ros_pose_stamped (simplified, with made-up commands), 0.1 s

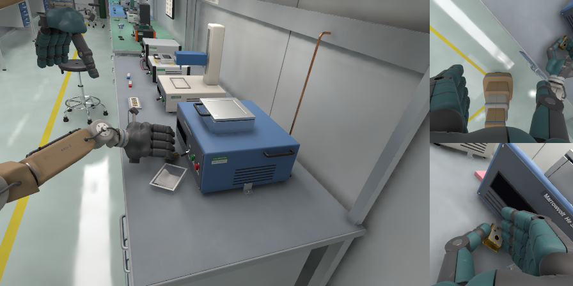R 734 -396 853, 81 -40 -42, -12 -83 55, 24, tips 0 -39 183, 43 11 183, 14 11 183, -14 11 183, -43 11 183. L 644 -63 1103, 0 0 -100, 0 -100 0, 156, tips 0 97 180, 43 -93 183, 14 -93 183, -14 -93 183, -43 -93 183. Camera 39 -860 1388, 80 31 -52, 43 -90 11
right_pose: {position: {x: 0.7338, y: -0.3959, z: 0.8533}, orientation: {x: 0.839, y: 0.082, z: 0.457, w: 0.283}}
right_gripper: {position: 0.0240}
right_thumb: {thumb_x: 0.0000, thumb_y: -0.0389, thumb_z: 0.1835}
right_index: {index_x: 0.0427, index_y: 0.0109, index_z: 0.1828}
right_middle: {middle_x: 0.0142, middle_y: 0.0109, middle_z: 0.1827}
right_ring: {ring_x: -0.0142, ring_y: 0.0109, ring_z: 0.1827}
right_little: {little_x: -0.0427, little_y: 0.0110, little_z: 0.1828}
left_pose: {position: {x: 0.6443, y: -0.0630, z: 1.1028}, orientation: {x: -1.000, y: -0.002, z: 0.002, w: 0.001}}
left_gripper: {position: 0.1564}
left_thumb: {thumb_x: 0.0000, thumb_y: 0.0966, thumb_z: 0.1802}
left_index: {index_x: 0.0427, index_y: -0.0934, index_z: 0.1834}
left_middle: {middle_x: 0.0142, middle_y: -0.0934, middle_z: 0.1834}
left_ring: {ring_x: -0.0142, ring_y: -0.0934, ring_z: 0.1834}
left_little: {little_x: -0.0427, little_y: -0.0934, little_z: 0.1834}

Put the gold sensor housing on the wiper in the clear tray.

right_pose: {position: {x: 0.7332, y: -0.3954, z: 0.8560}, orientation: {x: 0.839, y: 0.082, z: 0.457, w: 0.284}}
right_gripper: {position: 0.0090}
right_thumb: {thumb_x: 0.0000, thumb_y: -0.0230, thumb_z: 0.1790}
right_index: {index_x: 0.0427, index_y: 0.0098, index_z: 0.1824}
right_middle: {middle_x: 0.0142, middle_y: 0.0097, middle_z: 0.1824}
right_ring: {ring_x: -0.0142, ring_y: 0.0097, ring_z: 0.1824}
right_little: {little_x: -0.0427, little_y: 0.0088, little_z: 0.1825}
left_pose: {position: {x: 0.6440, y: -0.0629, z: 1.1028}, orientation: {x: -1.000, y: -0.001, z: 0.002, w: 0.001}}
